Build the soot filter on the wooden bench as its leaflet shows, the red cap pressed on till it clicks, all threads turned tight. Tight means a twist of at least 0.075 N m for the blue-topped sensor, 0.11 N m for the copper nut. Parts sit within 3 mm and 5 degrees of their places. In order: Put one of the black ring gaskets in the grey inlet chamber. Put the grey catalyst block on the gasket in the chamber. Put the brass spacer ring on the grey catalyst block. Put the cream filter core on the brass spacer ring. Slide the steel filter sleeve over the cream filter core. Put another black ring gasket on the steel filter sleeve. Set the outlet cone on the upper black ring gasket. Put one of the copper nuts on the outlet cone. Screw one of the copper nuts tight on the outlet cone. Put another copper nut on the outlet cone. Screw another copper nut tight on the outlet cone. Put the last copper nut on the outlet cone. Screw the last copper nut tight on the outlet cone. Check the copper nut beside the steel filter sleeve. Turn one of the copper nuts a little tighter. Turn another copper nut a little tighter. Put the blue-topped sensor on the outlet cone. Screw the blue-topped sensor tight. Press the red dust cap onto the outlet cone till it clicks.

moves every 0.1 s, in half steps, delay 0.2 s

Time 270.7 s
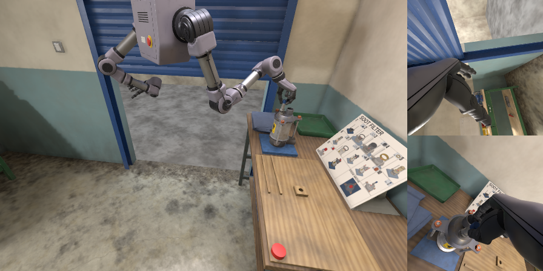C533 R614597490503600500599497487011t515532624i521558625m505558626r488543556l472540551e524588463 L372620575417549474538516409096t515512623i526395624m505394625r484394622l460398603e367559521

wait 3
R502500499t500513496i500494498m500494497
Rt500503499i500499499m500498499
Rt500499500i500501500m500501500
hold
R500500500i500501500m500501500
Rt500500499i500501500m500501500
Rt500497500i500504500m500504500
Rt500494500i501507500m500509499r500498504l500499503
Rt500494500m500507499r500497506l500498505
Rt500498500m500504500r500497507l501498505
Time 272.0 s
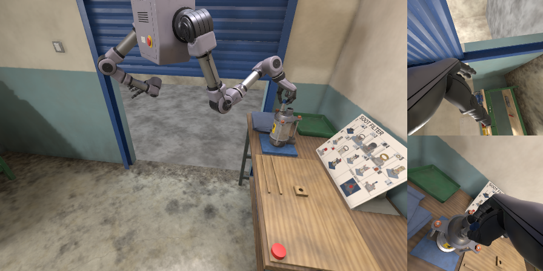C533 R614597490503600500599497487021t515527624i522563625m505563626r488543556l472539552e524588463 L372620575417549474538516409096t515512623i526395624m505394625r484394622l460398603e367559521

R497500507501500502500t500501500r500499506l500499504
R489502530501500504500r500500504l500500503
R483504539502500506500
R486502505t500501500r500500501
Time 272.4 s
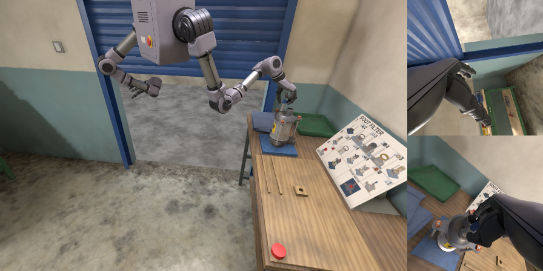C533 R613597492501600500599499487027t515525624i522567625m505568625r489540565l473538558e523588465 L372620575417549474538516409096t515512623i526395624m505394625r484394622l460398603e367559521

R490502461r500500501l500500501
R490502436m500497499
R498502443m500494498
R526502467m500498499
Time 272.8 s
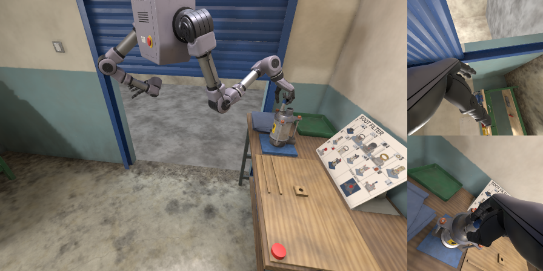C533 R611597490500600501599500487028t515526624i522569625m505570626r489540566l473538559e523589464 L372620575417549474538516409096t515512623i526395624m505394625r484394622l460398603e367559521

R550500502
R545496542m500501500
R514498563
R474500564
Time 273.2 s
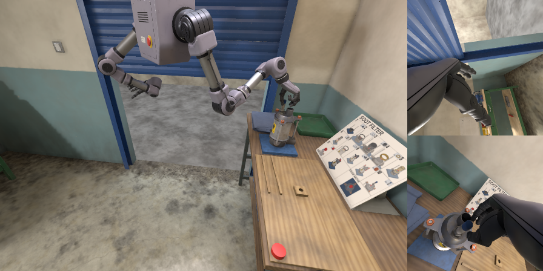C533 R618597487499600500599501487029t510523624i522567625m505567625r489540566l473538560e529587459 L372620575417549474538516409096t515512623i526395624m505394625r484394622l460398603e367559521

R455500543t510509500
R460502491t503504500
R480502453t500501500
R492500435m500498500
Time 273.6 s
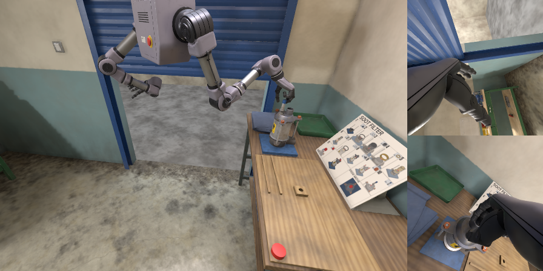C533 R612597496500600501599500487026t516526624i522567625m505568625r489540566l473538560e524587468 L372620576417549474538516409096t515512623i526395624m505394625r484394622l460398603e367559521

R498500441m500493499
R525502466m500497500
R550500502m500499500
R547498543m500501500
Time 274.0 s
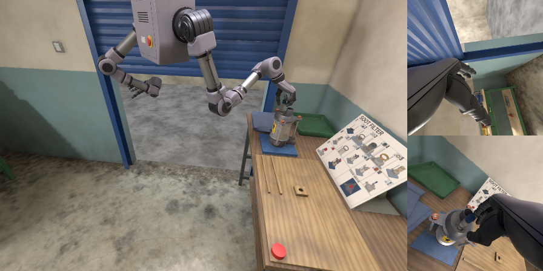C533 R612598484500600500599500487025t515527624i522568625m505566625r489540566l473538560e525589455 L372620575417549474538516409096t515512623i526395624m505394625r484394622l460398603e367559521

R515498565
R474500564t505503500
R455500543t511509500
R463502489t503504500
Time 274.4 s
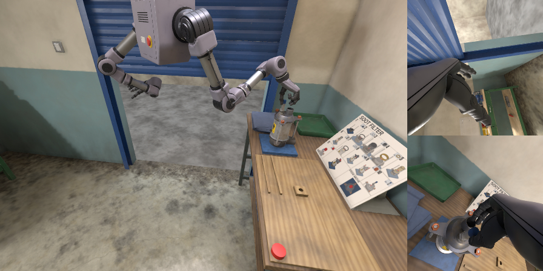C533 R616597494500600501599500487029t513523625i522567625m505567625r489540566l473538560e526587466 L372620575417549474538516409096t515512623i526395624m505394625r484394622l460398603e367559521

R480502453t500501500
R491500438
R498500443m500494498
R527502465
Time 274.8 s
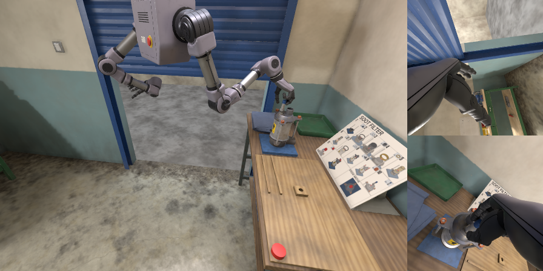C533 R611597490500600501599500487027t516527625i522568625m505571626r489540566l473538560e522589464 L372620575417549474538516409096t515512623i526395624m505394625r484394622l460398603e367559521

R549500500m500499500
R545496542m500501500
R515498565
R474500564
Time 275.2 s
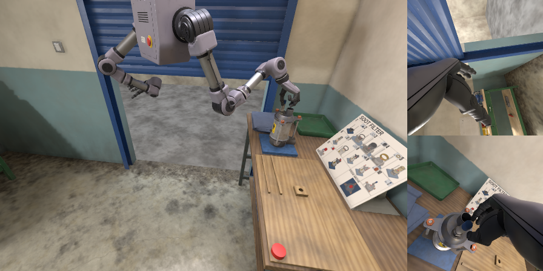C533 R617598486500600500599500487026t514526625i522567625m505567625r489540566l473538560e527588456 L372620575417549474538516409096t515512623i526395624m505394625r484394622l460398603e367559521

R455500543t510509499
R462502490t503504499
R482502452
R490500436t499499500m500498500
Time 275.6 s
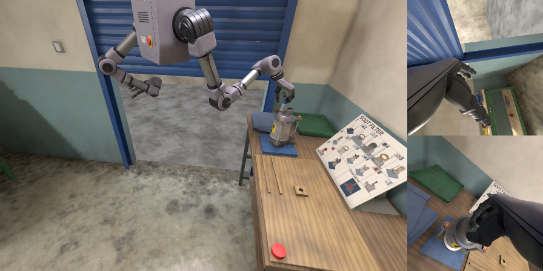C533 R611598495500600501599500487026t516527624i522567625m505570625r489540566l473538560e522588467 L372620575417549474538516409096t515512623i526395624m505394625r484394622l460398603e367559521

R496502442m500494499
R527502469m500498500
R552500501
R545496542
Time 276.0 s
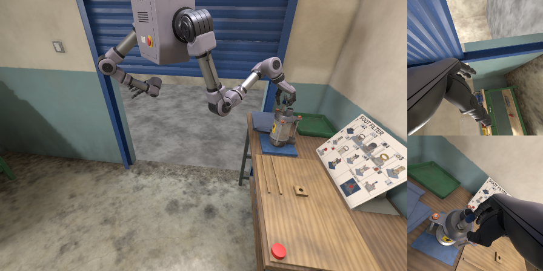C533 R612598484500600500599500487026t515526624i522568625m505567625r489540566l473538560e524589455 L372620575417549474538516409096t515512623i526395624m505394625r484394622l460398603e367559521

R512500564
R474500564t505503500
R456500542t511508500
R462502490t504504500
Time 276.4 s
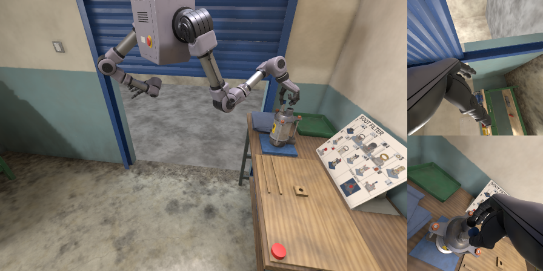C533 R617598492499600500599501487032t509520624i522567625m505567625r489540566l473538560e528587463 L372620575417549474538516409096t515512623i526395624m505394625r484394622l460398603e367559521

R480502453t500501500
R491500438
R498502443m500494498
R526502467m500498499
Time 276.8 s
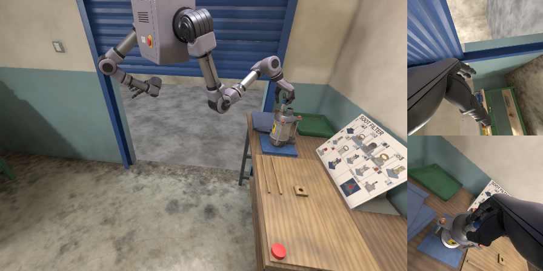C533 R611597489500600501599500487028t516527624i523571626m505569626r489540566l473538560e522589460 L372620575417549474538516409096t515512623i526395624m505394625r484394622l460398603e367559521

R550500502
R544498543m500501500
R513500564
R474500564
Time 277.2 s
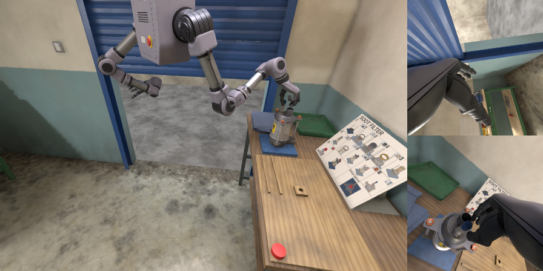C533 R618598487499600500599501486028t511523624i522567625m505567625r489540566l473538560e528587459 L372620575417549474538516409096t515512623i526395624m505394625r484394622l460398603e367559521

R456500542t510508500
R463502492t503504500
R483502454t500501500
R491500438
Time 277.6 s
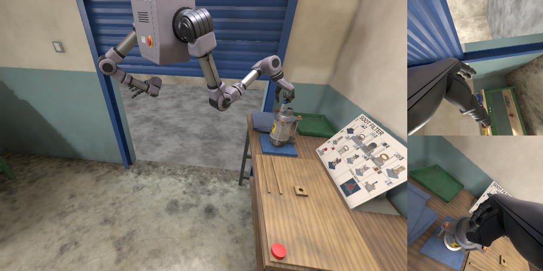C533 R611598495500600501599500487027t516527624i522567625m505570625r489540566l473538560e522588467 L372620575417549474538516409096t515512623i526395624m505394625r484394622l460398603e367559521

R495502440m500494499
R525502466m500498500
R552500501
R547496543
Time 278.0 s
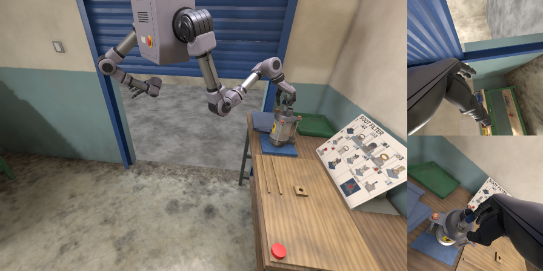C533 R612598484500600500599500487025t515527624i522568625m505567625r489540566l473538560e524589455 L371620575417549474538516409096t515512623i526395624m505394625r484394622l460398603e367559521

R512498564
R474500564t505503500
R456500545t511508500
R463502492
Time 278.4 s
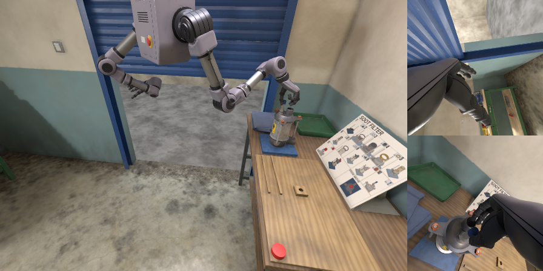C533 R616598494500600501599500487029t512523625i522567625m505567625r489540566l473538560e526587466 L372620575417549474538516409096t515512623i526395624m505394625r484394622l460398603e367559521

R480502453t500501500
R490500436
R495502440
R526502467
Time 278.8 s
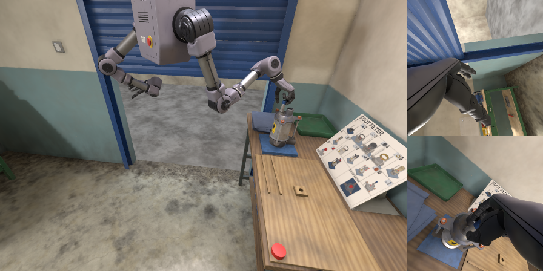C533 R611598489500600501599500487028t515527625i523571626m505569626r489540566l473538560e522589460 L372620575417549474538516409096t515512623i526395624m505394625r484394622l460398603e367559521

R550500502
R545498542
R522500560
R507500549
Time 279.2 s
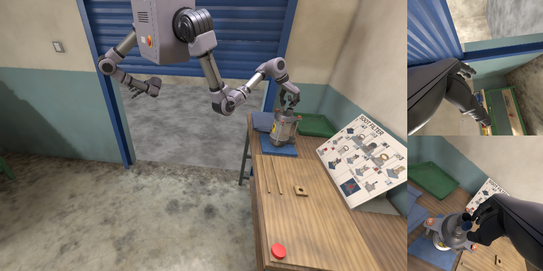C533 R618598487499600500599501486029t510523625i522567625m505567625r489540566l473538560e528587459 L372620575417549474538516409096t515512623i526395624m505394625r484394622l460398603e367559521

R505498528502500499500t511509499
Rt507510499
Rt502503499
Rt499500500
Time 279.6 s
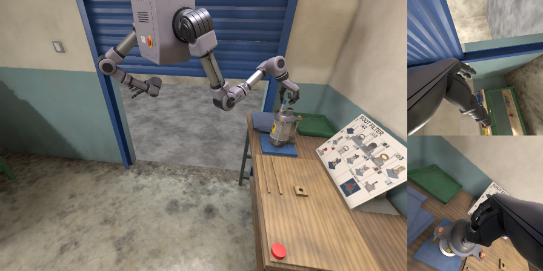C533 R619598493499600500599501487026t515526624i522567625m505567625r489540566l473538560e529586465 L372620575417549474538516409096t515512623i526395624m505394625r484394622l460398603e367559521

Rt498498500
R481500508
R455502519
R452502504
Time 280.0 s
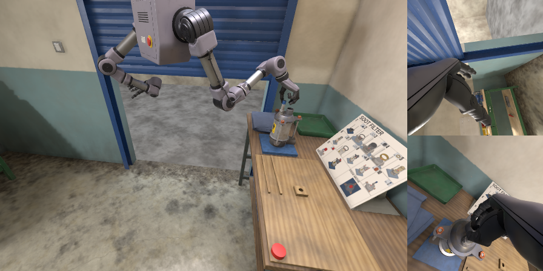C533 R618598493500600500599500487025t516527624i522567625m505567625r489540566l473538560e529586465 L372620575417549474538516409096t515512623i526395624m505394625r484394622l460398603e367559521

R471502472
R490500444
R491502434
R510502454m500495498
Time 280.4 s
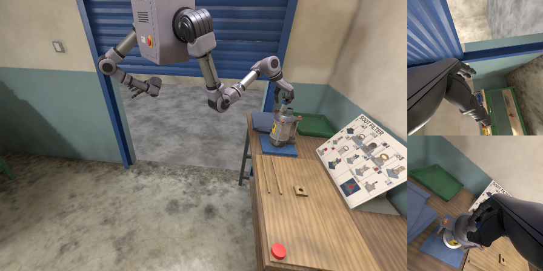C533 R611598490500600501599500487028t515526624i522568625m505571626r489540566l473538560e522589462 L372620575417549474538516409096t515512623i526395624m505394625r484394622l460398603e367559521

R542502483m500499499
R553498524
R533498555m500501501
R491500564
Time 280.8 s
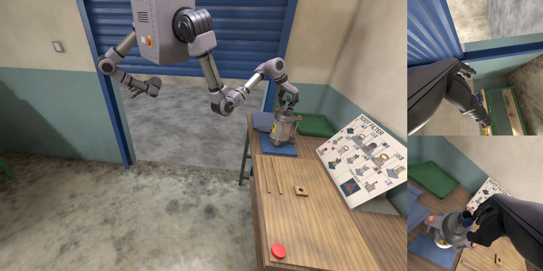C533 R617598486499600500599501487026t514525624i522567625m505567625r489540566l473538560e528587457 L372620575417549474538516409096t515512623i526395624m505394625r484394622l460398603e367559521

R460500559t509506500
R456500518t506508500
R471502469t501502500
R489500442
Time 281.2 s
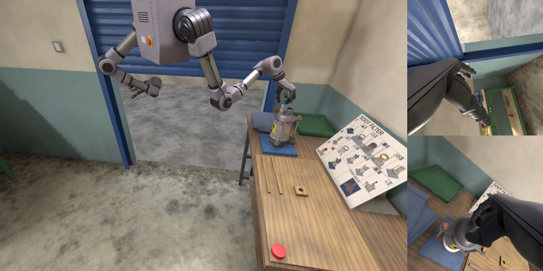C533 R613598496499600501599501487027t515526624i522567625m505567626r489540566l473538560e525587467 L372620576417549474538516409096t515512623i526395624m505394625r484394622l460398603e367559521

R489502435t499499500
R510504454i500499500m500496498
R544504482m500499499
R553498524
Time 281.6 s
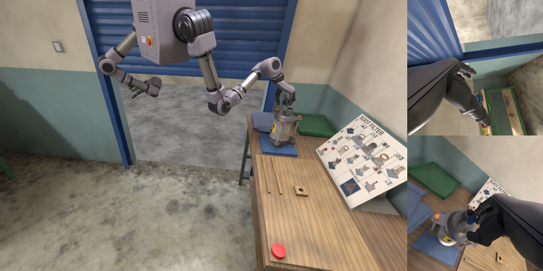C533 R611599485500600500599501487026t515526624i522568625m505567625r489540566l473538560e523589456 L372620575417549474538516409096t515512623i526395624m505394625r484394622l460398603e367559521

R534496557
R491500564
R460500559t509506500
R456500518t508508500
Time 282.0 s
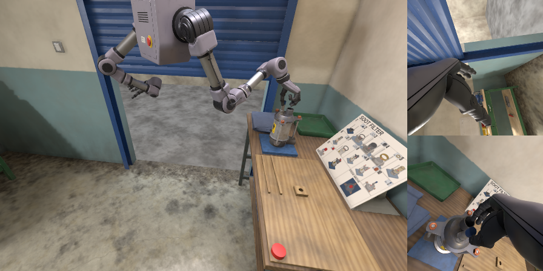C533 R617598492499600500599501487032t509520625i522567625m505567625r489540566l473538560e527587464 L372620575417549474538516409096t515512623i526395624m505394625r484394622l460398603e367559521

R470502470t502502500
R488500443t499500500
R490502432
R510502454m500496500
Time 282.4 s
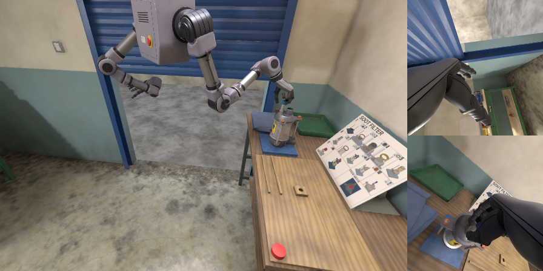C533 R611598490500600501599500487027t516527625i522568625m505571626r489540566l473538560e522589462 L372620575417549474538516409096t515512623i526395624m505394625r484394622l460398603e367559521

R542502483m500499500
R553498524
R534498557
R491500564
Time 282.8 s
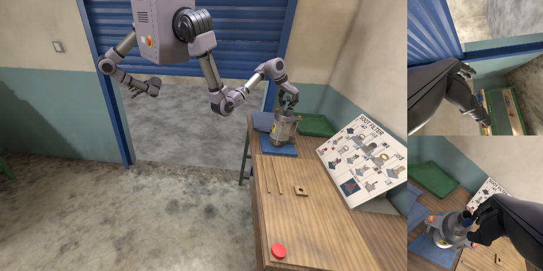C533 R617598486499600500599501487026t514526625i522568625m505567625r489540566l473538560e528587457 L372620575417549474538516409096t515512623i526395624m505394625r484394622l460398603e367559521

R459500560t509504500
R455500526t513507500
R471502472t504502500
R488502440t501500500
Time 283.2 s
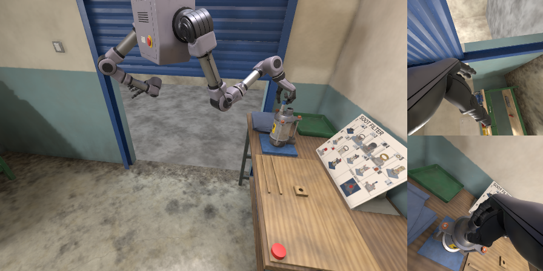C533 R613598496499600501599501487027t514525624i522567625m505567625r489540566l473538560e525587467 L372620576417549474538516409096t515512623i526395624m505394625r484394622l460398603e367559521

R490502432t499500500
R510502454t499500500m500496499
R542502483m500499500
R553498524
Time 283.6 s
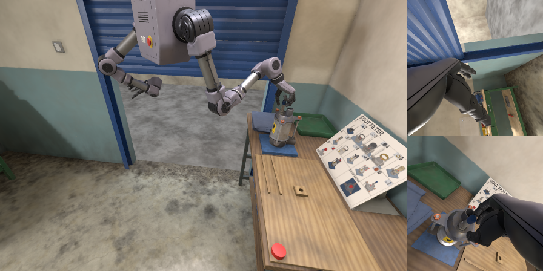C533 R611599485500600500599501487026t515527624i522568626m505567625r489540566l473538560e523589455 L372620575417549474538516409096t515512623i526395624m505394625r484394622l460398603e367559521

R534498557
R498502547500480500500
R475504517502452499500t509504500
R473502497503454498500t512506500
